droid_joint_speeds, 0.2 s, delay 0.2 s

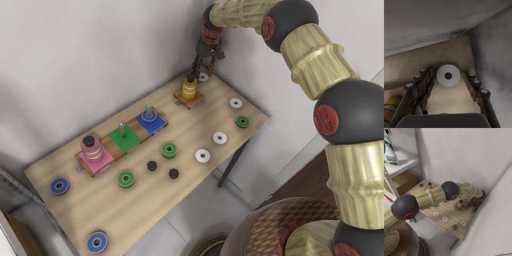R joints 6 59 18 48 1 55 -17, 813 -77 23, -1 1 -100, 19 -98 -1, 65. Torso joints 255. Base. Camera 113 351 793, 48 -30 -82, -37 -92 12

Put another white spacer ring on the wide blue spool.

[0.00, 0.01, -0.01, -0.01, 0.00, 0.01, 0.00, 0.71, 0.000, 0.000, 0.000, 0.00]
